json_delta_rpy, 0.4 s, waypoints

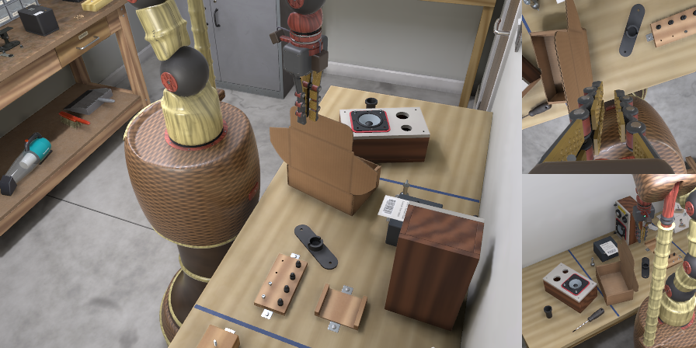R 385 -51 336, -1 1 -100, -30 -95 -1, 14. Base. Camera 692 -876 935, -35 66 -66, 91 41 -7

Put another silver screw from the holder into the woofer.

{"arm": {"position": {"x": 0.3, "y": -113.8, "z": -92.4}, "rotation": {"roll": -0.4, "pitch": 0.2, "yaw": -1.2}}, "base": {"forward": 0.0, "left": -0.1, "turn_left": 0.0}}
